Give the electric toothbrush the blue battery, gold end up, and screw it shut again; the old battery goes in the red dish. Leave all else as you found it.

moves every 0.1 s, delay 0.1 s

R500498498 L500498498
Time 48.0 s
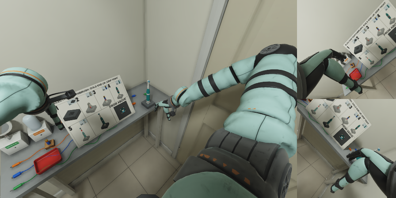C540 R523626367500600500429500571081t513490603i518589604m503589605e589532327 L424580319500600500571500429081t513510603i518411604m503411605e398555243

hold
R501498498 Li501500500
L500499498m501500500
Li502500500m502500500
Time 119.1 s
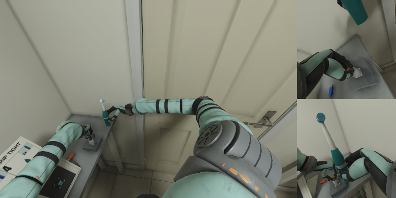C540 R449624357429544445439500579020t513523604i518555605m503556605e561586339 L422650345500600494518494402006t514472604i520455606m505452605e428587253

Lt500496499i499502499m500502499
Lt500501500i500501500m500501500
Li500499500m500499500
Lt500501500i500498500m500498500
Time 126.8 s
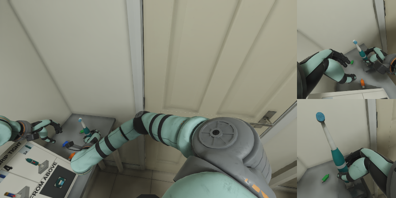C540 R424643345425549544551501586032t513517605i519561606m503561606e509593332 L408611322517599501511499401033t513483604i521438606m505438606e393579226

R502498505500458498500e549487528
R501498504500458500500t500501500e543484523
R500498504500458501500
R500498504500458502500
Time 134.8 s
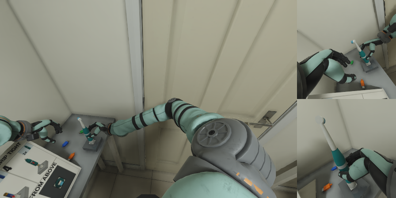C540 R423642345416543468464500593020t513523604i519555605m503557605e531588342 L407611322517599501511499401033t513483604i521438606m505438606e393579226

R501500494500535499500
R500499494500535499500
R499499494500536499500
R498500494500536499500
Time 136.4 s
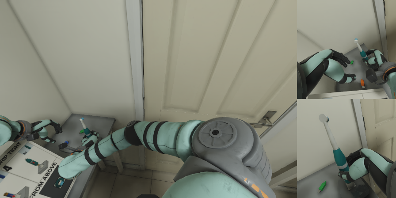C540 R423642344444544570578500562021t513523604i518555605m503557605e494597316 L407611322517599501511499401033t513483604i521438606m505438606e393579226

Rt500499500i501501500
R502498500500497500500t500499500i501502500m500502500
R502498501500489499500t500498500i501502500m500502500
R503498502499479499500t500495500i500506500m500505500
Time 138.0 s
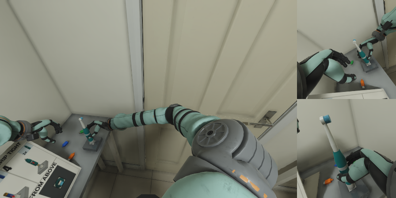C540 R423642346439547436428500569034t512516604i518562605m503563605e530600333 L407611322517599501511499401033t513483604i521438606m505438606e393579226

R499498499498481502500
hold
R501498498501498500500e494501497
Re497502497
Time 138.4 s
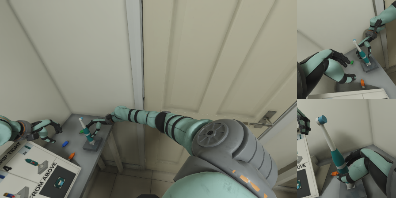C540 R424642346453544423414500552034t512516604i518562605m503563605e523600331 L408611322517599501511499401033t513483604i521438606m505438606e394579225

hold
Ri500499500m500499500
Rt500506500i500494500m500494500
R499499499t500510500i500495500m500489500
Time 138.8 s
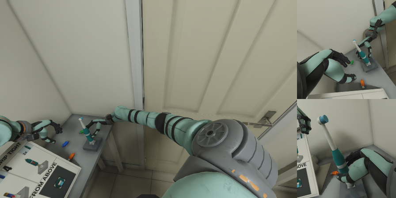C540 R423642346454544423414500551034t512516604i518562605m503563605e522601331 L407611322517599501511499401033t513483604i521438606m505438606e393579226

Ri500495500m500495500
Rt500501500i500494500m500497500
R501498498500501500500t500504499i499495499m500497499
Rt501515496i499490497m501493498
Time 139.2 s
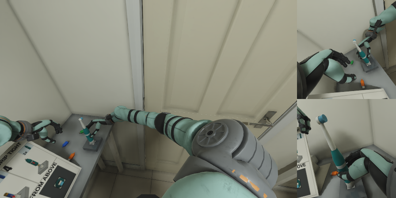C540 R423643346454544423414500552024t512521605i518557606m503557606e522601331 L407611322517599501511499401033t513483604i521438606m505438606e393579226

R501499498500506500500t503526491i499485494m501491496
R502499498500515500500t503527490i499485494m501491496
R503498497500522500500t503527490i499483494m500489496
R503498496500526500500
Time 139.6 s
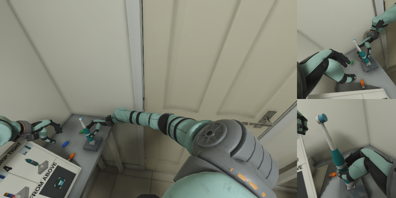C540 R423643346442544431424500564021t513522604i517556605m504556605e532603331 L407611322517599501511499401033t513483604i521438606m505438606e393579225

R501496493500528501500e513468526
R501496493500531502500e494454531
R504500497500534500500
R504501497500535499500
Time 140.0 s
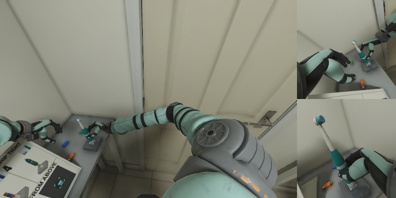C540 R423642345418543463459499591021t512522604i517555605m503556605e532589341 L407611322517599501511499401033t513483604i521438606m505438606e393579226

R502500494500535499500
R500499493500536499500
R499499493500536499500
R498499493500536500500e459517475
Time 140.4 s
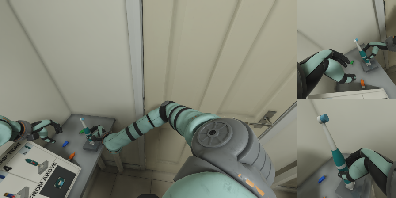C540 R424643345411544509510500599021t512522604i517555605m503555605e522595335 L407611322517599501511499401033t513483604i521438606m505438606e393579226

R497499494500536500500e453512472
R496499494500536500500e450507467
R496498494500535500500e450502464
R497498494500529500500
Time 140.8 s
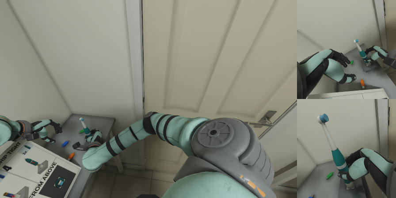C540 R424643345427543553559500581021t513522604i517555605m503555605e502598323 L407611322517599501511499401033t513483604i521438606m505438606e393579226

R498498495499522499500
R499498497499513499500
hold
hold
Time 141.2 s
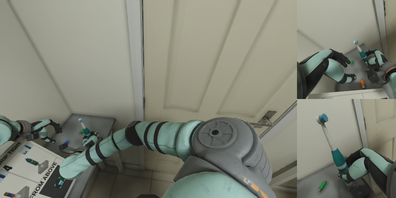C540 R424643344444544570578500562021t512522604i517555605m503555605e494597316 L408611322517599501511499401033t513483604i521438606m505438606e394579226

hold
Rt501519494i500489497m500493498
Rt500506498i500497499m500498499
R501498499500499500500t500499500i500501500m500501500
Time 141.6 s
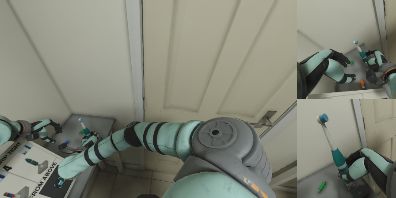C540 R423643344445544570578500562021t512522604i517556605m503556606e494597315 L407611322517599501511499401033t513483604i521438606m505438606e393579226

R501498500500497500500t500499500i500501500m500501500
R502498501500489500500t500498500i500502500m500502500
R504498502499479500500t500498500i500502500m500502500
R505499504499469499500t500495500i500506500m500506500e543501533
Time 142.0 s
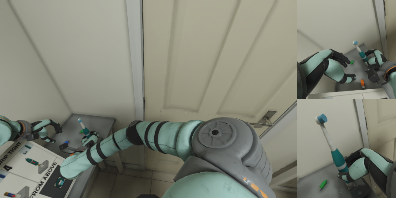C540 R423642344437545563570500571026t512519604i517558605m503558606e501598322 L408611322517599501511499401033t513483604i521438606m505438606e394579226

R504498506499462499500i500505500e550496536
R504498505499460499500t501498500i500503500m501503500e552491534
R503499504500459499500e548486530
R501498504500458500500e542480526
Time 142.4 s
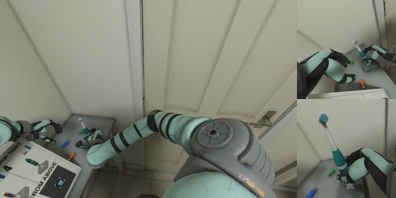C540 R423642345414547520523499597035t512516604i517563605m503563606e521595335 L407611322517599501511499401033t513483604i521438606m505438606e393579226

R501498504499458501500
R500498504499458501500
R499498504499458501500
R499498504499461501500
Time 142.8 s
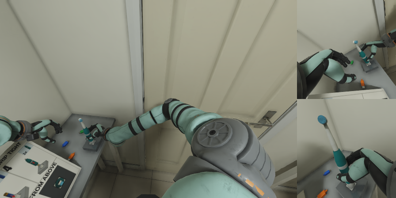C540 R422642345418546466462499592034t513516604i517563605m504563606e533590341 L407611322517599501511499401033t513483604i521438606m505438606e393579226

R501501505499465499500e498541472
R503503506499470499500
R500500502498473501500
R499498499499480501500
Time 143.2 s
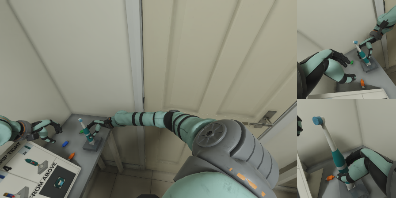C540 R423643346444545430422500563034t513516604i517563605m504563606e526601332 L407611322517599501511499401033t513483604i521438606m505438606e393579226

R500498498500490501500
hold
hold
hold
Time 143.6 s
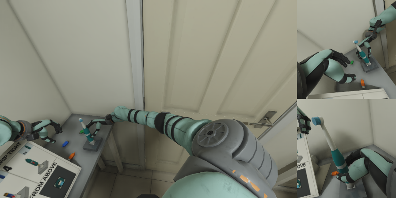C540 R423642346454544423414500551034t513516604i517563605m504563606e522600331 L408611322517599501511499401033t513483604i521438606m505438606e393579225

hold
Rt500504500i500497500m500496499
Rt500506500i500492500m500494499
hold
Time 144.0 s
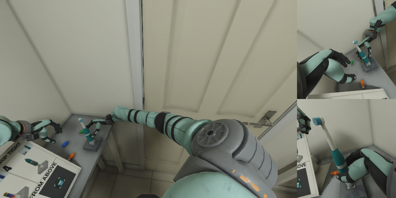C540 R423642346454544423414500551031t513518604i517561605m504561605e522600331 L407611322517599501511499401033t513483604i521438606m505438606e393579226

R501498498500501500500t500505500m500495500
Rt500499500i501500500m500496500
R501498499500503500500t500501499i500498499m499500500
R501498498500510500500t501511497i500492498m500498499
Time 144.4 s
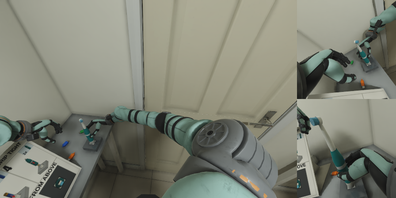C540 R423642346453544424415500553025t513519605i518557606m504556605e523601331 L407611322517599501511499401033t513483604i521438606m505438606e393579226

R502498497500518499500t502522494i499486496m500495498
R503498497500524499500t503527491i499482494m500492497
R502497495500527501500
R501496493500530502500i500481493m500491496e504463527
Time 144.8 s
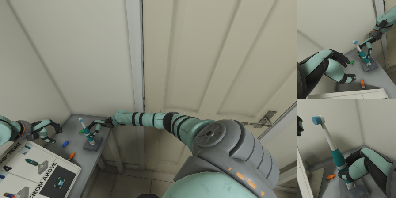C540 R423643346433545440434501575021t513522604i517555605m503556605e535599335 L407611322517599501511499401033t513483604i521438606m505438606e393579226

R502497494500532502500t503525490e488460525
R505501498500535499500t503526490m501491497
R502500496500536499500
R501500494500536499500
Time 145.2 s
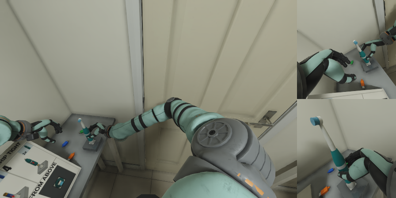C540 R424642345412543479477500597020t513522604i519555605m503556605e529590340 L407611322517599501511499401033t513483604i521438606m505438606e393579226

R500500493500536499500
R499499493500536499500
R498499494501536499500e455514472
R496499495501536499500e449508469
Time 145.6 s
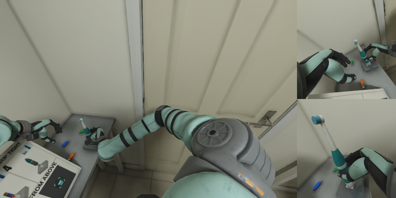C540 R424642345414544527530501595020t513522604i519554605m504556605e515597331 L407610322517599501511499401033t513483604i521438606m505438606e393579226

R496499494500537499500e447504464
R496498494500534500500e451500463
R497497495500528500500e459496466
R499498497500519499500
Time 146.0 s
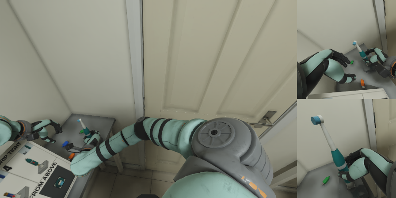C540 R424643344438543565572501569020t513522604i519554605m504556605e496598317 L407611322517599501511499401033t513483604i521438606m505438606e394579226

R501498498
hold
hold
R501498500
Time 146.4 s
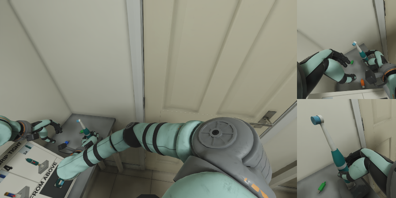C540 R424643344446544572580500560020t513522604i519554605m504556605e493597314 L408611322517599501511499401033t513483604i521438606m505438606e393579226

Rt501514496i498491497m500496498
Rt499500500i500499500m500499500
Rt500499500i500501500m500501500
R502498499500499500500t500499500i501502500m500502500
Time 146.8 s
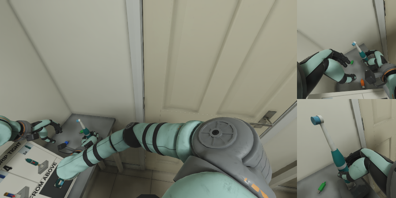C540 R423643344446544572580500560023t513520605i519555605m504556605e493597314 L407611322517599501511499401033t513483604i521438606m505438606e393579226

R502498500500493500500t500499500i501502500m500503500
R503498502499484500500t500498500i500503500m500503500
R504498504499474499500t500495500i499506500m500505500
R505498505499465499500t500497500e548500536
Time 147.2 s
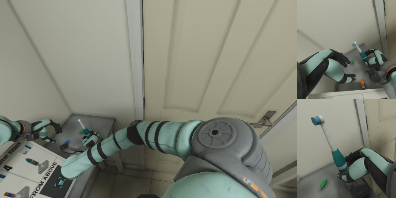C540 R424642344435545561568500573028t513518605i520558606m504559605e503598323 L408611322517599501511499401033t513483604i521438606m505438606e394579226

R504498505499460499500i499503500m500502500e553494537
R503499504500458499500i499501500e552489533
R502499504500458500500e546483529
R502498504499458500500
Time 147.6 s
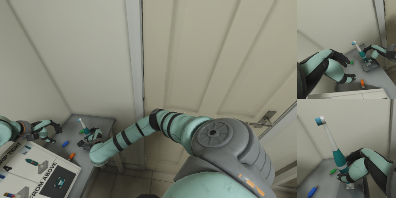C540 R423642345413547515517499599034t513516605i518563606m504562605e523594337 L407611322517599501511499401033t513483604i521438606m505438606e393579226

R501498504499457500500
R499497504499457501500
R498497503499459501500
R500500504499463500500
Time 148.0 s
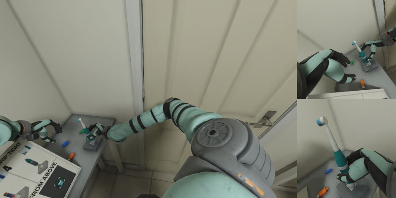C540 R422641345420546461456499590034t513516605i518563606m504562605e533591340 L407611322517599501511499401033t513483604i521438606m505438606e393579226

R502503506499467499500e489538472
R503503505499470500500e471518481
R499499501498475502500e461502489
R499498498499485501500
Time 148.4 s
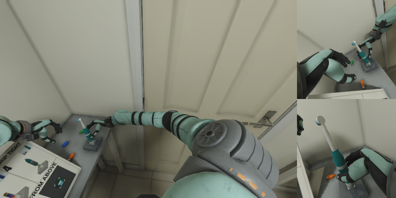C540 R423643346448545428419500559034t513516605i518563606m504562605e524601332 L407611322517599501511499401033t513483604i521438606m505438606e393579226

hold
hold
hold
hold
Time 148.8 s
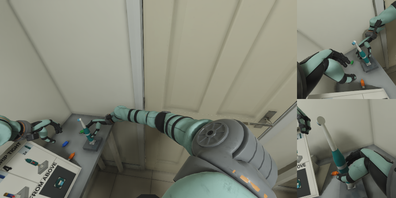C540 R423642346454544423414500551034t513516605i518563606m504562605e523600332 L408611322517599501511499401033t513483604i521438606m505438606e393579225

hold
hold
hold
hold
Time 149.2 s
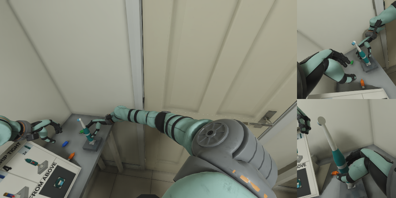C540 R423642346454544423414500552034t513516605i518563606m504562605e522600332 L407611322517599501511499401033t513483604i521438606m505438606e393579226

R500498498
hold
hold
R501498499t500506500i500494500m500495500
R502498500t500511500m500490500
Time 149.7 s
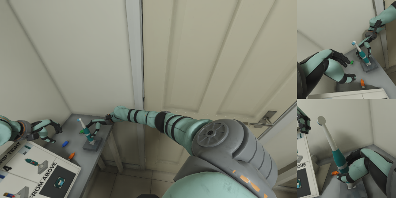C540 R423642346454544423414500552032t513517605i518562606m504561605e522600332 L407611322517599501511499401033t513483604i521438606m505438606e393579226

Rt500505500i500494500m500495500e498504496
Rt500502500i500494500
R501499498500501500500t501506498i500496499m500498499
R501498499500503500500t501517495i499491497m500494498
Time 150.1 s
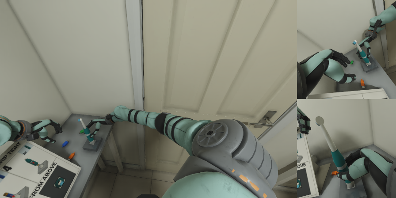C540 R423642346453544423415500552023t513521605i518556606m504557605e523601331 L407611322517599501511499401033t513483604i521438606m505438606e393579226

R501498498500510500500t503526490i499485494m500491496
R502499498500518500500t503527490i499484494m500490496
R503498497501523500500i499483494
R502497495501526500500
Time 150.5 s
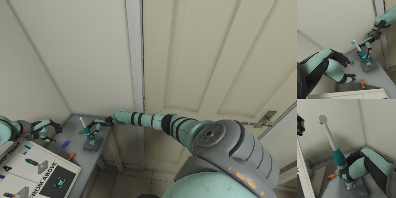C540 R423642346437545437429500571020t513523604i517555605m504556605e533603332 L407610322517599501511499401033t513483604i521438606m505438606e393579226

R501496492500527502500t502526490e504460530
R502497494499529503500e489456527
R505500498500533500500e483474513
R503500496500535499500e483501497
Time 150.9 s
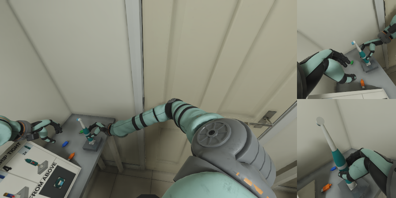C540 R424642345415543470467499594020t512523604i517555605m503556605e532588341 L407611322517599501511499401033t513483604i521438606m505438606e393579225

R501500494500536499500
R501499493500536499500
R499498493500536499500
R497499494500536500500e457517473
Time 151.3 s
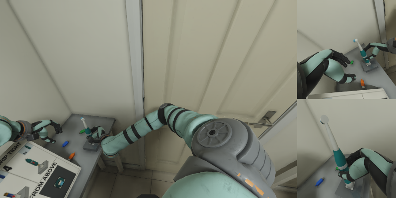C540 R424642345412544517519500598020t513523604i517555605m503556605e521596335 L407611322517599501511499401033t513483604i521438606m505438606e393579226

R497499494500537500500e451511470
R496499494500537500500e448506466
R496498494500535500500
R497498495500529500500
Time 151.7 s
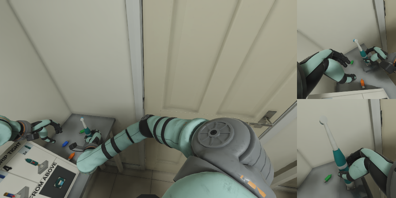C540 R424642345433544560566500575020t513523604i517555605m503556605e501598322 L407611322517599501511499401033t513483604i521438606m505438606e393579226

R498498496500522500500
R500498497499512500500
hold
hold
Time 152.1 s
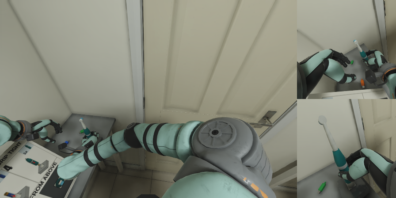C540 R424642344446544572580500560020t513523604i517555605m503556605e494598314 L408611322517599501511499401033t513483604i521438606m505438606e394579226

hold
hold
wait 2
R501498500
Rt501526490
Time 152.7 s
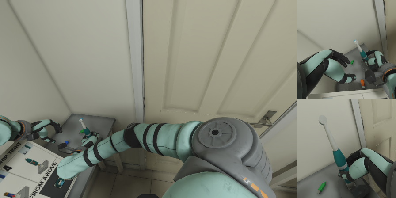C540 R423642344446544572580500560020t512523604i517555605m503556605e493598314 L407611322517599501511499401033t513483604i521438606m505438606e393579226

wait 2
Rt501517495i500489497m500494499
Rt500504499i500497499m500498499
R502498499500499500500t500499500i500501500m500501500
R502499500500497500500t500499500i500501500m500501500
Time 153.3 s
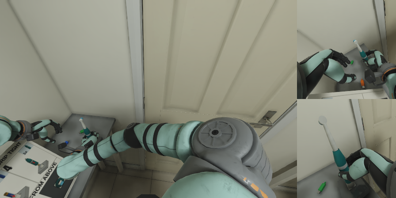C540 R423642344446544571580500560022t512522604i517556605m503557605e494598315 L407611322517599501511499401033t513483604i521438606m505438606e393579226

R502499501500489499500t500499500i500502500m500502500
R503498502500479499500t500498500i500502500m500503500e528502525
R505498504499469499500t500495500i500505500m500505500
R505498505499462499500t500495500m500504500e553498537
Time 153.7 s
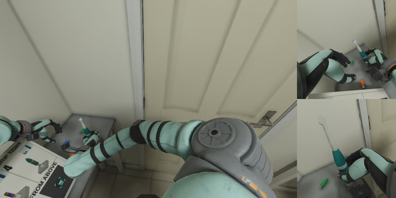C540 R424642345432545557564499577027t512519605i517559605m503560605e506599325 L408611322517599501511499401033t513483604i521438606m505438606e394579226

R504498505499459499500t500497500i501503500m500502500e554492535
R503498504499458499500e550485531
R502498504500458500500e543480527
R501498504500457501500t501500500
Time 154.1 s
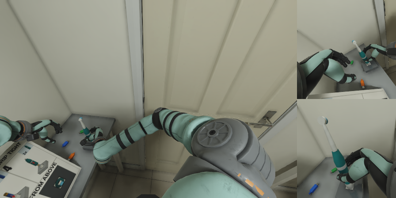C540 R423642345412547508509499600034t512516605i518562605m503562605e526593338 L407611322517599501511499401033t513483604i521438606m505438606e393579226

R500498504499457501500
R499497504499458501500
R498498504499460501500
R500501505499463499500
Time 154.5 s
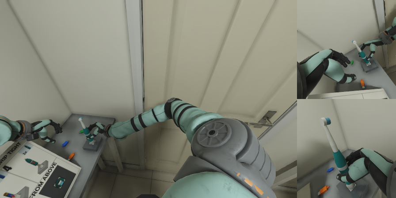C540 R422641345423545455449499586034t513516605i518562605m503562605e534595338 L407611322517599501511499401033t513483604i521438606m505438606e393579226

R504503506499468499500
R501500502498473501500
R499498499499481501500
R499498498500491501500
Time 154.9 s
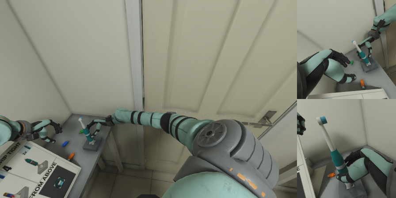C540 R423642346451544425417500555034t513516605i518562605m503562605e523601331 L407611322517599501511499401033t513483604i521438606m505438606e393579226

hold
hold
hold
hold
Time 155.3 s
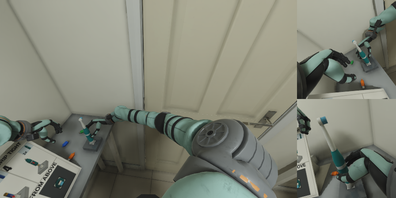C540 R423642346454544423414500551034t513516605i518562605m503562605e522601331 L407611322517599501511499401033t513483604i521438606m505438606e393579226

R501499498t500504500i500497500m500497500
Rt500509500i500491500m500491500
Rt500504500i500498500m500499500
R500498498500501500500t501511497i500493498m500497499e498503496
